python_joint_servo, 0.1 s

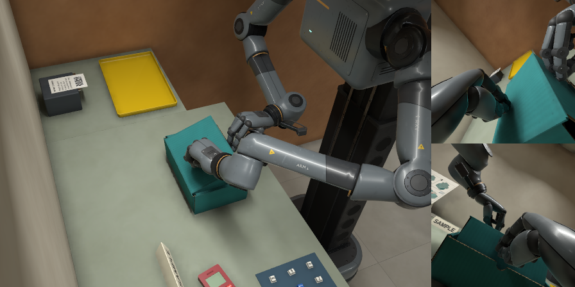R joints 15 35 -88 106 -73 -79 116, 384 18 103, 74 17 -66, 67 -3 74, 0, tips 15 44 122, 24 49 124, 6 47 121, -14 43 56. L joints 24 52 -43 111 94 -36 -48, 504 45 113, 11 -41 -90, -23 87 -43, 0, tips 16 -47 122, 24 -53 126, 6 -51 125, -13 -41 61. Torso joints 779. Base. Camera 837 774 979, -33 -63 -70, -91 42 5
right.servo_j([0.257, 0.611, -1.531, 1.847, -1.267, -1.387, 2.026])
right.gripper.move(0.000)
right.move_thumb(0.015, 0.044, 0.122)
right.move_index(0.024, 0.049, 0.124)
right.move_middle(0.006, 0.047, 0.121)
right.move_ring(-0.014, 0.043, 0.056)
left.servo_j([0.412, 0.908, -0.751, 1.930, 1.643, -0.635, -0.830])
left.gripper.move(0.000)
left.move_thumb(0.016, -0.047, 0.122)
left.move_index(0.024, -0.053, 0.126)
left.move_middle(0.006, -0.051, 0.125)
left.move_ring(-0.013, -0.041, 0.061)
torso.move(0.779)
base.move(0.000, 0.000, 0.000)

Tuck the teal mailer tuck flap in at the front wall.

right.servo_j([0.259, 0.608, -1.528, 1.842, -1.265, -1.385, 2.027])
right.move_thumb(0.022, 0.078, 0.101)
right.move_index(0.022, 0.031, 0.114)
right.move_middle(0.006, 0.035, 0.114)
right.move_ring(-0.013, 0.042, 0.056)
left.servo_j([0.407, 0.908, -0.756, 1.931, 1.637, -0.633, -0.830])
left.move_thumb(0.017, -0.047, 0.122)
left.move_index(0.024, -0.049, 0.124)
left.move_middle(0.006, -0.049, 0.123)
left.move_ring(-0.013, -0.041, 0.064)
